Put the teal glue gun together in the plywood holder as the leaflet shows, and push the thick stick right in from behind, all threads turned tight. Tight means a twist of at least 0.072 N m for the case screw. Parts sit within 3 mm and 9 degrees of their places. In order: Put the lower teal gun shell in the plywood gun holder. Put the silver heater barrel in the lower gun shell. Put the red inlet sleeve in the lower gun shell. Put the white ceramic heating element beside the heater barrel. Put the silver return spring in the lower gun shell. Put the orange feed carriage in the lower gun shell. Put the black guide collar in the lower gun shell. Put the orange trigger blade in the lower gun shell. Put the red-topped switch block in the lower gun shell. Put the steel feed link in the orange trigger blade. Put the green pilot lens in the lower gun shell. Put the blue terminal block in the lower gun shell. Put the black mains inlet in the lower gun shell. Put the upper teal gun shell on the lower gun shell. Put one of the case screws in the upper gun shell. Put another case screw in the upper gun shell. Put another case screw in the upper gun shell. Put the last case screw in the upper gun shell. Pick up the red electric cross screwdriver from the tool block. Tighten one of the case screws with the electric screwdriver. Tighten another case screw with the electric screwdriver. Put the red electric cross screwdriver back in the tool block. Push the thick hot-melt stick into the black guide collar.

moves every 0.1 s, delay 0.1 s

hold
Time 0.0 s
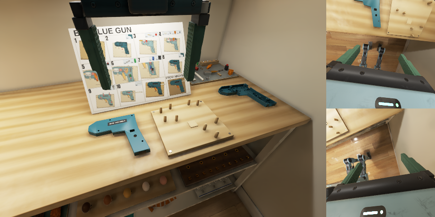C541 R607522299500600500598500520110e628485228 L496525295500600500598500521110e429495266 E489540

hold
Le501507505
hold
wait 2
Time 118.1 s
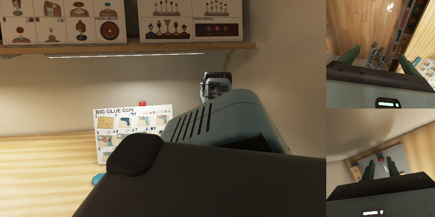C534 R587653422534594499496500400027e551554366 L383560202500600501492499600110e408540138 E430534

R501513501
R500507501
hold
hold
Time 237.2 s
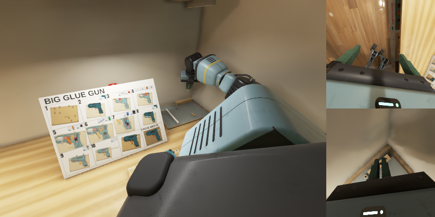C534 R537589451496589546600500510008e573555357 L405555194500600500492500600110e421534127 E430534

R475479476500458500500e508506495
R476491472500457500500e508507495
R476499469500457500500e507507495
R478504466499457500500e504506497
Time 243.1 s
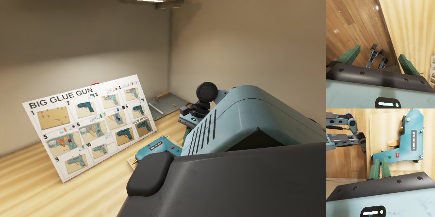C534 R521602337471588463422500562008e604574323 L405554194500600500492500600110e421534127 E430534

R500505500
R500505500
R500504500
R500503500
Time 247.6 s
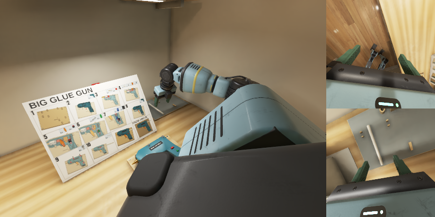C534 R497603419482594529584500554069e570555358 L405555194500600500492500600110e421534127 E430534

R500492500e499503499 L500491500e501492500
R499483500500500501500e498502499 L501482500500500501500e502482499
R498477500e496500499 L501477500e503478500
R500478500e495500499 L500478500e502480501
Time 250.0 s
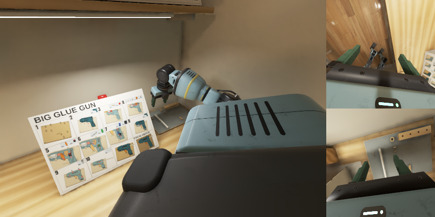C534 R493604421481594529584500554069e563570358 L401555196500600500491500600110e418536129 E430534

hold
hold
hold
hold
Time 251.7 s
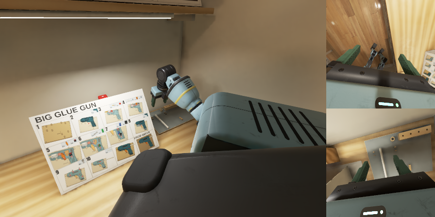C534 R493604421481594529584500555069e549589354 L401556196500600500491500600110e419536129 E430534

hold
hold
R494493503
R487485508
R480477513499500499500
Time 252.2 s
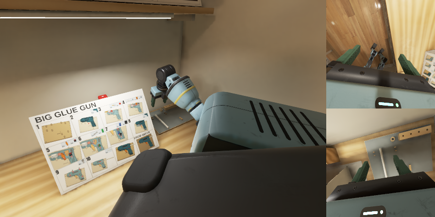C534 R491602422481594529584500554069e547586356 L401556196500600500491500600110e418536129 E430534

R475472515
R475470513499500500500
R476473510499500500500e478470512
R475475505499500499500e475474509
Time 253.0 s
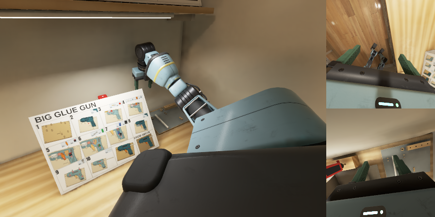C534 R468580424486596522584500554069e520565363 L401555196500600500491500600110e419536129 E430534

R463488469495500497500
R463492469495500497500e475486496
R463496469495500497500e481483497
R464499470496500497500e480486495
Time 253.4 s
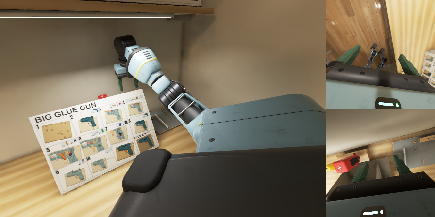C534 R452575410491598515584499554069e508560361 L401556196500600500491500600110e419536129 E430534

R463501470496499498500e476489493
R465501472496500498500e475490491
R469502474496500498500e476492490
R473502478497500499500e478494490
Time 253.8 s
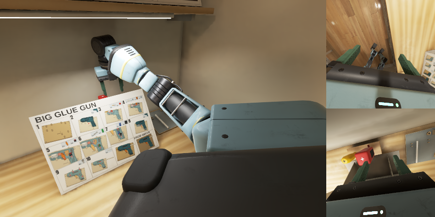C534 R436575397495599509584499554069e497555357 L401556196500600500491500600110e419536129 E430534

R480501484498500499500
R488500490
R495500496499500500500
hold
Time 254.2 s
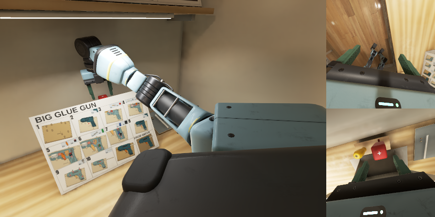C534 R429575391497600506584499554069e492554355 L401556196500600500491500600110e419536129 E430534

hold
hold
R498504506500499500488
R496508511499499500500
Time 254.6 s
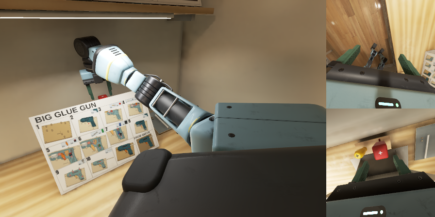C534 R428576392497600506584500554069e491553354 L401556196500600500491500600110e418536129 E430534

R495514512
R496519510
R497523506500500501500
R499523502
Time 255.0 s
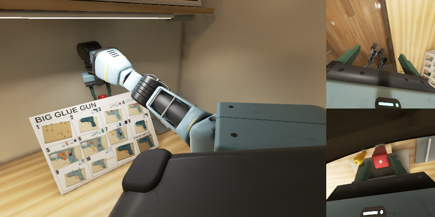C534 R426583396497600505584500555057e489554353 L401556196500600500491500600110e419536129 E430534

R501518501
R500513500
R500507499
hold
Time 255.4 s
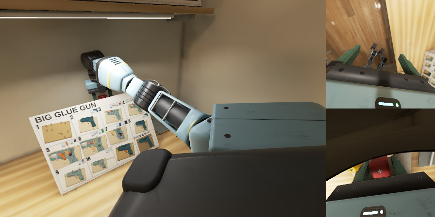C534 R426590396496600505584501555057e490558353 L401556196500600500491500600110e418536129 E430534

hold
R500500500500500500460
R500500501500500500460
R500500500500500500460
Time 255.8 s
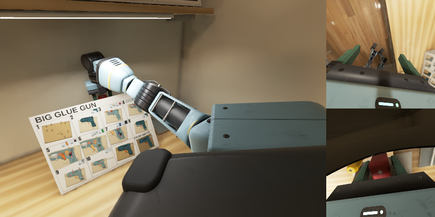C534 R426590396496600505584501555046e491558353 L401556196500600500491500600110e418536129 E430534

R500500500500500500460
R500500500500500500490
R500500500500500500490
R500500500500500500490
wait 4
R499490500
R499479500
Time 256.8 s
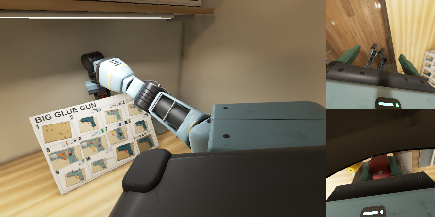C534 R426590396496600505584501555042e490557353 L401556196500600500491500600110e418536129 E430534

R500469500500500500500
R500464499
R500466500
R501473501
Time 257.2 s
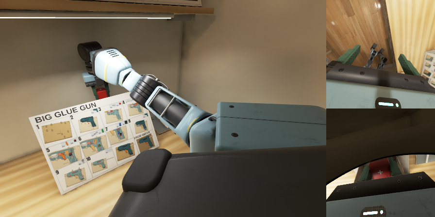C534 R426577396496600504584501555042e487548352 L401556196500600500491500600110e419536129 E430534

R508485504
R517494509
R528497515
R537497519
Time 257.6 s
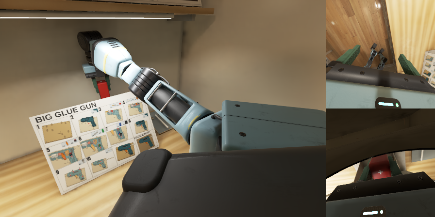C534 R432571399496600505584501555042e492548355 L401556196500600500491500600110e419536129 E430534

R541498521e533505517
R542500522e533502516
R542503523e533503513
R543506523
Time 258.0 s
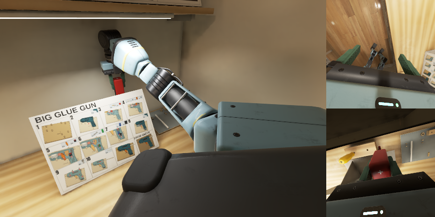C534 R449571409496600504584501555042e506550362 L401556196500600500491500600110e418536129 E430534

R543506523
R544507521
R543507517
R542508511
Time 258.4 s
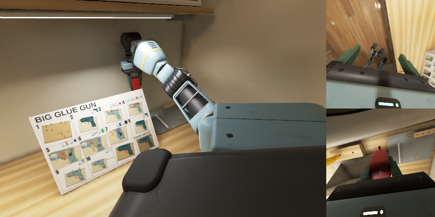C534 R469575419496600504584501555042e521552365 L401555196500600500491500600110e419536129 E430534

R536507497
R529505485
R519503482
R511502486
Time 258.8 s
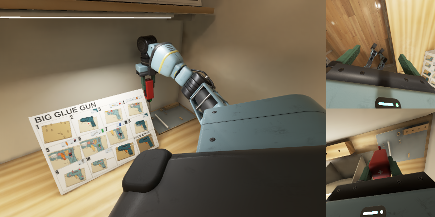C534 R483578417496600505584500555042e539554366 L401555196500600500491500600110e418536129 E430534

R504501492
hold
hold
hold
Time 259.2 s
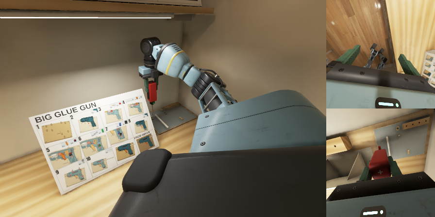C534 R485579414496600504584501555042e542553366 L401555196500600500491500600110e419536129 E430534

hold
B500503496
B500508489
B500513482
R500497498 B500518475
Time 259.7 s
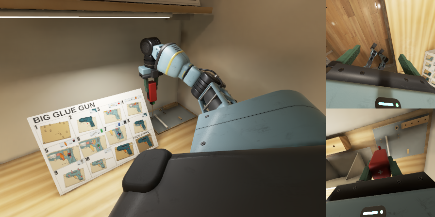C534 R485579414496600504584501555042e543553365 L401555196500600500491500600110e417536129 E430534

B500523468
B500527463
B500530458
B500532455
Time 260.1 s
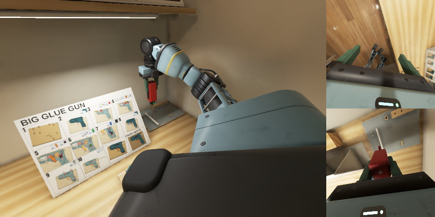C534 R485579414496600504584501555042e544553364 L401555196500600500491500600110e416536129 E430534

B500534452
B500535450
B500535450
B501535451
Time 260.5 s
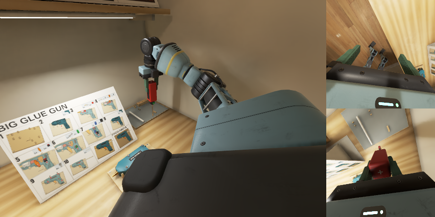C534 R485579414496600504584501555042e544553364 L401555196500600500491500600110e416536129 E430534

B501534453
B500532455
B500528459
B500525465
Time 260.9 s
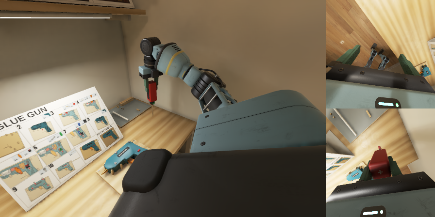C533 R485579414496600504584501555042e544553365 L401556196500600500491500600110e417536130 E430534

B500521471
B500516477
B500511484
B499505492
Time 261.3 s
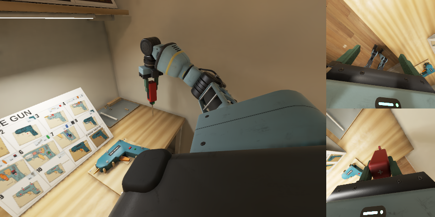C533 R485578414496600505584501555042e543553366 L401556196500600500491500600110e418536130 E430533

hold
hold
hold
hold
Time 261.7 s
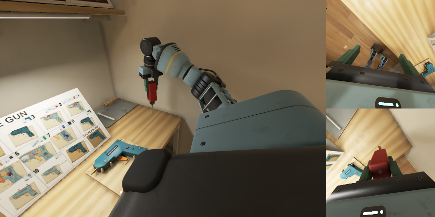C534 R485579414496600504584501555042e542553366 L401555196500600500491500600110e418536129 E430534

hold
hold
hold
R500491499
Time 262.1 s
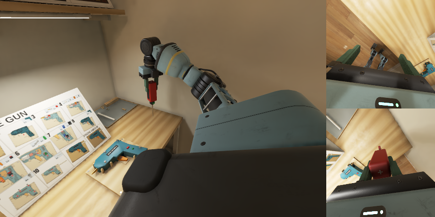C534 R485579414496600504584501555042e542553366 L401555196500600500491500600110e418536129 E430534

R499484496
R497486484
R495493471
R492497455
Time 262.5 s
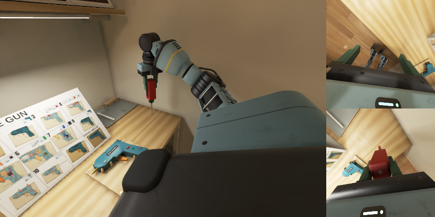C534 R484574407496600505584500555042e544552366 L401555196500600500491500600110e419536129 E430534

R489499442
R489499436500500500500
R489499435500500501500
R489499436
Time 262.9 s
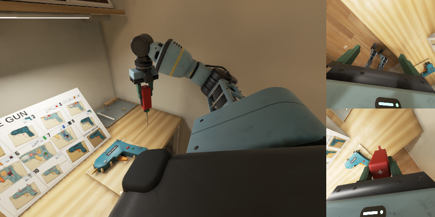C534 R479574381496600506584500555042e551549365 L401555196500600500491500600110e419536129 E430534

R489499440
R491499450
R493500462e488507502
R495505475
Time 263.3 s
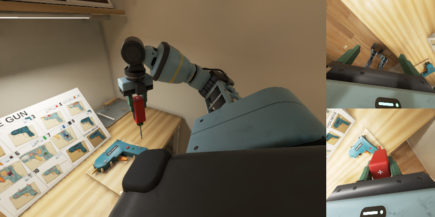C534 R476574359496600506584500555042e547552366 L401556196500600500491500600110e419536129 E430534

R497509487500500500500
R499506495
hold
hold
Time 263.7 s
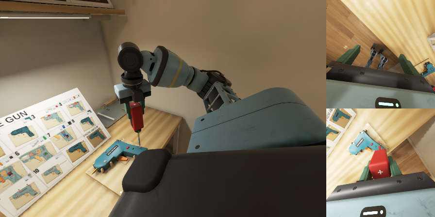C534 R475577356496600506584500555042e546553366 L401556196500600500491500600110e419536129 E430534

R499500500
R498502500
R498505500499500499500
R499506500
R500504500500499500500
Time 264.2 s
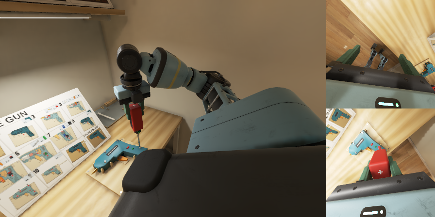C534 R474579356497600505584500554042e546553366 L401556196500600500491500600110e419536129 E430534

hold
hold
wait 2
R500502500500501500500
R500505500
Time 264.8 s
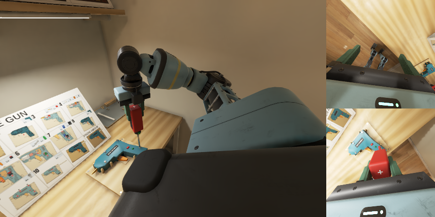C534 R474579356496600505584500555042e546553366 L401556196500600500491500600110e419536129 E430534

R500507500500501500500
R500509500
hold
R500510500
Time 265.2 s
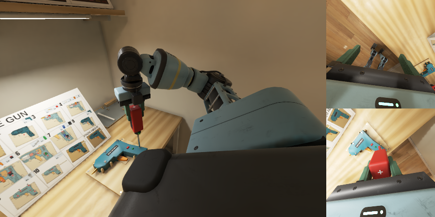C533 R474580356496600506584500554042e547553366 L401556196500600501491500600110e418536130 E430534

R499510500500501499500
hold
hold
R500510501
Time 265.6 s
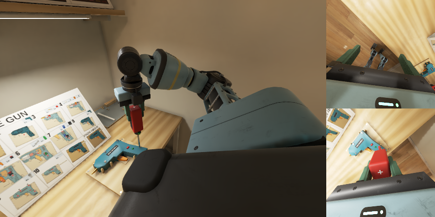C533 R474580356496600506585500553042e546553366 L401556196500600500491500600110e418536130 E430534

hold
hold
R500510501500501499500
hold
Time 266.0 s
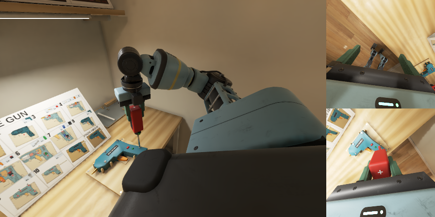C533 R474580356496600506585500553042e547553366 L401556196500600500491500600110e418536130 E430534

R499510501
hold
R500511500
R500510501500501500500
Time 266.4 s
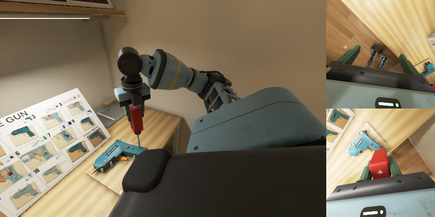C533 R474580356496600506585500552042e547553366 L401556196500600500491500600110e418536130 E430534

R500510501
R499510501
hold
R499510501
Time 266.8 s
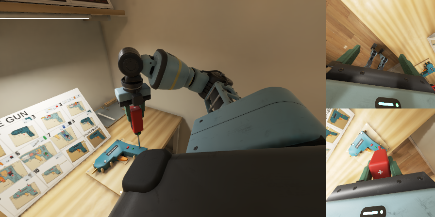C533 R474580356496600506586500551042e547553366 L401556196500600500491500600110e418536130 E430534

R499510501500501499500
hold
R499510500
hold
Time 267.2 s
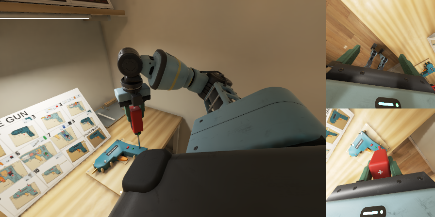C533 R474580356496600506586500550042e547553366 L401556196500600500491500600110e418536130 E430534

R500511501
hold
R499500501500501500500
hold
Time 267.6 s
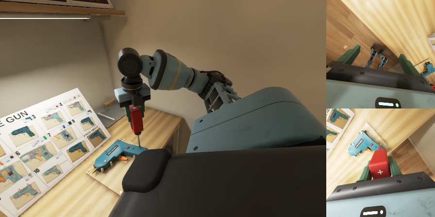C533 R474580356496600507585500553042e547553366 L401556196500600501491500600110e418536130 E430533

hold
R500500501
hold
R500500501501500500500
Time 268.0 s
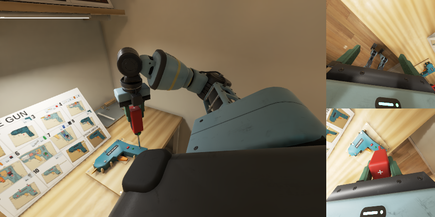C534 R474580356497600506585500552042e547553366 L401555196500600500491500600110e418536129 E430534

R500499501501495500500
R500496501501492501500
R499489500
R495486497
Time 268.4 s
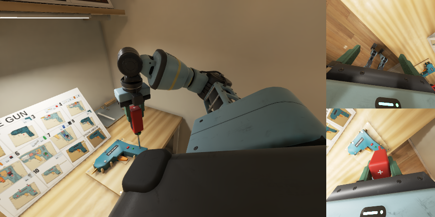C534 R474579356496600506581500558042e546553366 L401555196500600500491500600110e419536129 E430534

R485491491e474509502
R474496485e465507502
R464498480500501500500e457502501
R459499476499502500500e454497499
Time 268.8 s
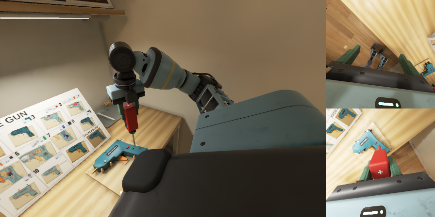C534 R466576351496600507581500558042e532556366 L401556196500600500491500600110e418536129 E430534

R458498475499502500500e451497495
R460499477500502500500e455496493
R465500480e464492493
R473500484500501501500e477490495
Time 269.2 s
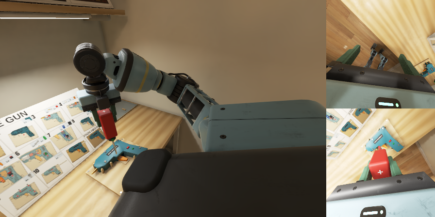C534 R448576341497600506583499555042e512554363 L401556196500600500491500600110e419536129 E430534

R483502490e487491497
R492504495e493496498
Re497500499
hold
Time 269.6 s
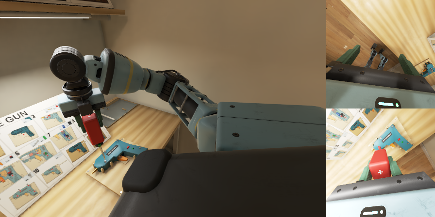C534 R441577337496600506584500555042e509551362 L401555196500600500491500600110e419535129 E430534

R500499500
hold
R500501500
R500503500500500499500
R500505500500501499500
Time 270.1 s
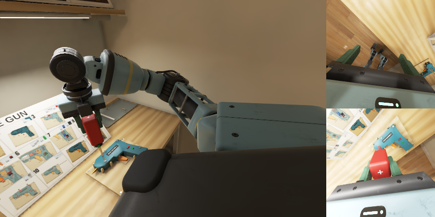C534 R441578337496600506584500555042e509552362 L401555196500600500491500600110e419536129 E430534

R500506499
R500506499
R500507500
R500508500
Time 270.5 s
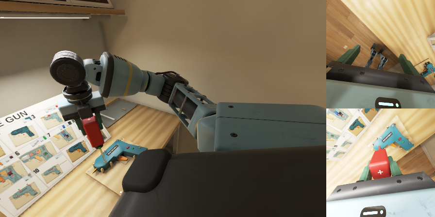C533 R441579337496600506584500554042e508553363 L401555196500600500491500600110e418536129 E430534

R500510501500501500500
hold
R500511501
hold
